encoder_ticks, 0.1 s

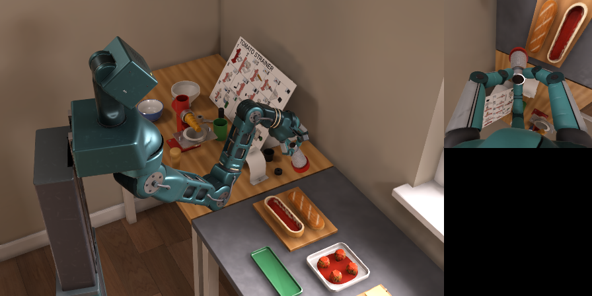R joints -33 41 111 -23 -90 -155, 577 261 1139, 39 20 -90, -92 6 -39, 19, tips 0 -17 151, 16 9 150, -16 9 150. Torso joints 704. Base. Camera 46 -1142 2335, 16 76 -63, 98 -21 0
1676,2516,3307,1788,1022,286,19,0,-17,151,16,9,150,-16,9,150,704,0,0,2048

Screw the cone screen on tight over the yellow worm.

1677,2515,3308,1790,1023,286,32,0,18,126,-25,-14,114,24,-14,113,704,0,0,2086
